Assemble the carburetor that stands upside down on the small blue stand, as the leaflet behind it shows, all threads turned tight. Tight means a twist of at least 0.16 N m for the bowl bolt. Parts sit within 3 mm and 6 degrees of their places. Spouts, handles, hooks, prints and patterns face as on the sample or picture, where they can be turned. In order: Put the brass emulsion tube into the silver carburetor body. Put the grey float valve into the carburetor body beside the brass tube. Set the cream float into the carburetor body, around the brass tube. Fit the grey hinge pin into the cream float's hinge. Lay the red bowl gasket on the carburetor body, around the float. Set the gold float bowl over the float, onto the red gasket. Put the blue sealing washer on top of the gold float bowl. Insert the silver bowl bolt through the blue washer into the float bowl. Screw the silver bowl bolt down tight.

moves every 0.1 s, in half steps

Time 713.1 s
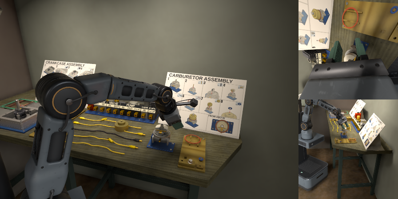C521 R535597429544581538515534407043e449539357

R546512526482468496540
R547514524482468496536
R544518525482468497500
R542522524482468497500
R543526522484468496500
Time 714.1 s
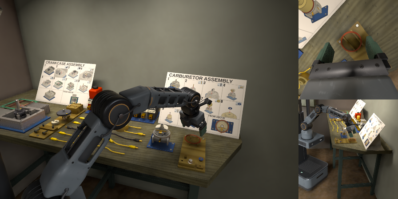C521 R556611440529591531566505425088e475556375

R505528504490484498500
R502518501494490500500
R500508500
hold
hold
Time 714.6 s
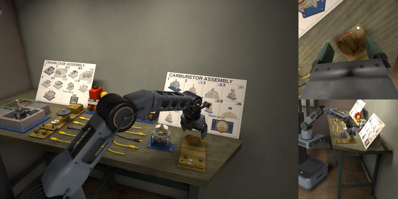C521 R557616441526592528575500433088e477559376

hold
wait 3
R500506500500500500497
R502514501498500499496
R501522503
R501524503
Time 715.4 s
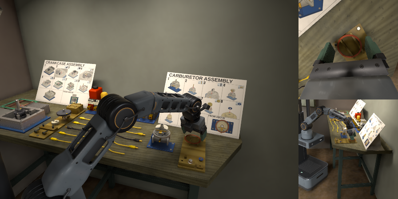C521 R557619441526593528575499433084e477559377

R501522503
R502516501
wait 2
R500500500500500500497
R500500500500500500496
hold
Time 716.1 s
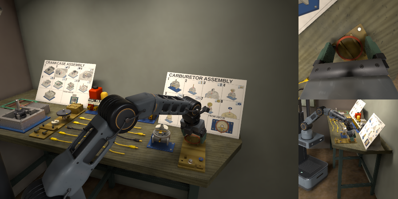C521 R557622442526593528575499433084e478560378

hold
hold
R500500500500500500497
hold
R500500500500500500497
hold
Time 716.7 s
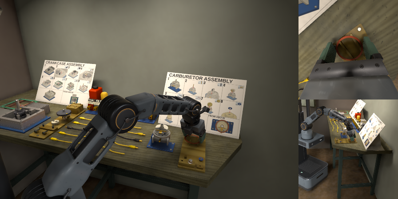C521 R557622442526593528575499433075e478560378

hold
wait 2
R500488500
R498476499
R484458496
R471442493
